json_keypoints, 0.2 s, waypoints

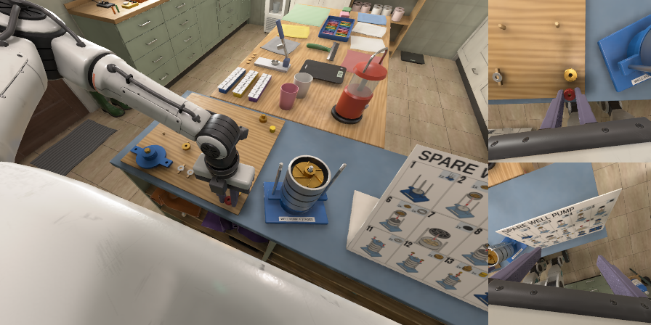R 361 -399 1201, 0 0 -100, -48 -88 0, 128. L 329 156 860, 0 0 -100, 7 -100 0, 25. Base. Head 23 54. Camera 137 28 1358, 54 23 -81, 39 -92 0
{"right": {"points": [361.0, -399.5, 1321.4, 396.1, -334.4, 1201.4, 325.4, -464.4, 1201.5]}, "left": {"points": [328.8, 156.6, 979.5, 330.4, 134.0, 859.6, 327.1, 178.7, 859.5]}, "base": [0.0, 0.0, 0.000], "head": [0.398, 0.950]}

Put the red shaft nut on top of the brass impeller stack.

{"right": {"points": [360.8, -399.5, 1321.5, 396.0, -334.4, 1201.5, 325.2, -464.4, 1201.5]}, "left": {"points": [331.2, 153.6, 1014.8, 332.4, 135.5, 894.8, 329.5, 171.7, 894.8]}, "base": [0.0, -0.1, 0.000], "head": [0.397, 0.948]}
